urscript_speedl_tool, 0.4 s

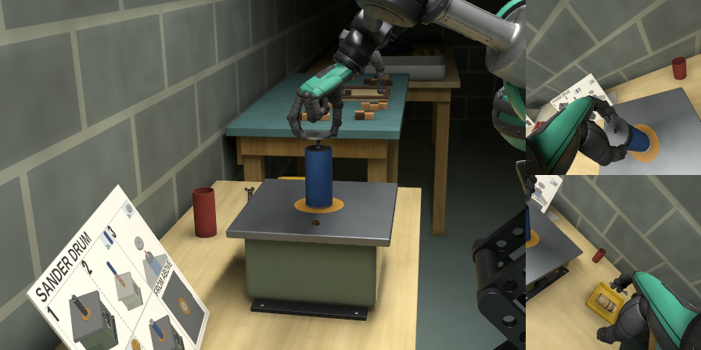R 225 294 1601, 1 100 1, -100 1 7, 76, tips 15 1 125, 24 92 126, 6 92 125, -10 40 66, -22 39 59. L 95 315 1282, 0 100 0, 98 0 18, 48, tips 15 -14 124, 24 -76 126, 6 -78 126, -10 -43 56, -22 -41 51. Base. Camera 633, -1 30 95, 100 4 0

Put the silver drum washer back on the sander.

speedl(in_tool([0.000, 0.000, 0.000, 0.00, 0.00, 0.00]), a=5) # right
rq_move(54) # right
set_thumb([0.000, 0.000, 0.000]) # right
set_index([0.000, 0.000, 0.000]) # right
set_middle([0.000, 0.000, 0.000]) # right
set_ring([0.000, 0.000, 0.000]) # right
set_little([0.000, 0.000, 0.000]) # right
speedl(in_tool([-0.003, 0.001, 0.021, 0.00, 0.00, 0.00]), a=5) # left
rq_move(167) # left
set_thumb([0.000, 0.000, 0.000]) # left
set_index([0.000, 0.000, 0.000]) # left
set_middle([0.000, 0.000, 0.000]) # left
set_ring([0.000, 0.000, 0.000]) # left
set_little([0.000, 0.000, 0.000]) # left
set_base([0.000, 0.000, 0.000])
